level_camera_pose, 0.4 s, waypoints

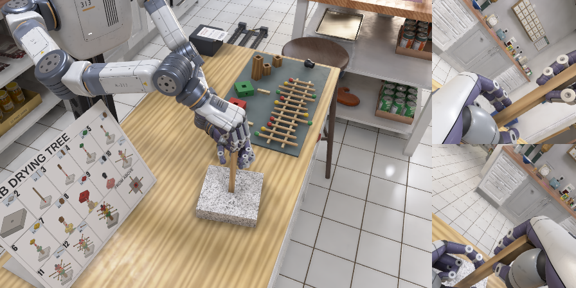R 47 647 666, 18 98 -5, 94 -19 -28, 5, tips 17 38 123, 24 61 126, 4 55 125, -12 52 122, -27 55 109. L 47 726 671, -16 -4 -99, -99 -1 16, 32, tips 15 -23 124, 23 -70 125, 7 -70 125, -10 -40 66, -21 -39 60. Base. Camera 882, 0 70 71, 100 -1 0
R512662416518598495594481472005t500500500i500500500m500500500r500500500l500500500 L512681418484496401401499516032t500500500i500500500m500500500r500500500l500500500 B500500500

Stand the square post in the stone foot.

R512663416518598495594481472000t502528487i496480492m501492496l500501500 L512681418484496401401499516031r500500499
